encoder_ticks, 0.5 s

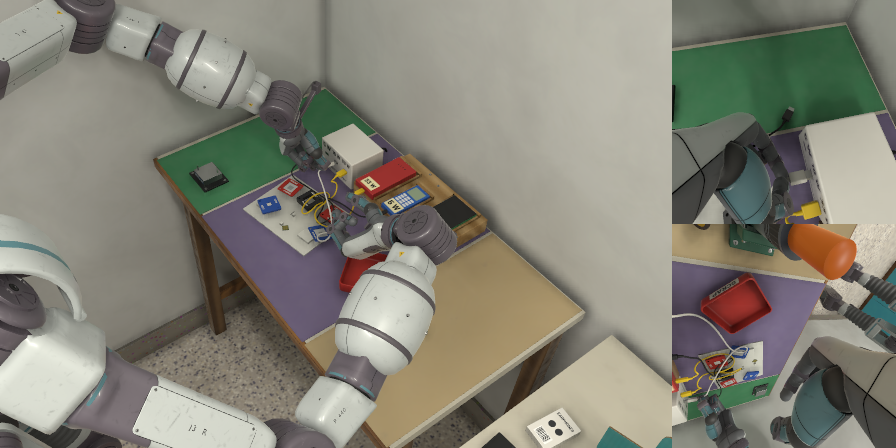R joints 46 28 -30 88 -82 89 -21, 678 -27 212, 21 97 -6, -65 10 -75, 12, tips 21 35 153, 23 81 155, 9 54 93. L joints 92 40 -112 81 -107 53 -20, 804 241 46, 40 -53 -75, 11 -78 62, 0, tips 24 -49 134, 28 -66 137, 9 -56 79. Torso joints 551. Base. Camera 87 -815 1234, 40 55 -74, 82 -58 1
2573,2365,1708,3047,1120,3057,1812,12,21,35,153,23,81,155,9,54,93,3092,2507,778,2965,825,2656,1816,0,24,-49,134,28,-66,137,9,-56,79,551,0,0,2048

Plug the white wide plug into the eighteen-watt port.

2573,2364,1708,3041,1121,3058,1808,12,21,35,153,23,82,155,9,54,93,3101,2474,760,2947,790,2698,1843,0,26,-64,125,31,-51,126,9,-56,79,552,0,0,2048
